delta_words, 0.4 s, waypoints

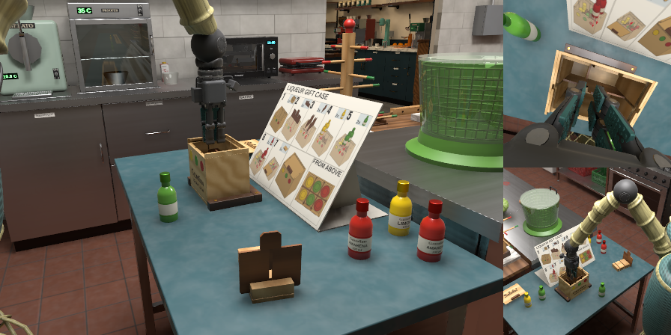R -107 262 1040, 0 100 1, 40 1 -92, 16. Base. Camera 417, -1 32 95, 100 2 0

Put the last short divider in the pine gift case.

R right 40 up 15 near 144 tipaway 1 cw 4 open 3
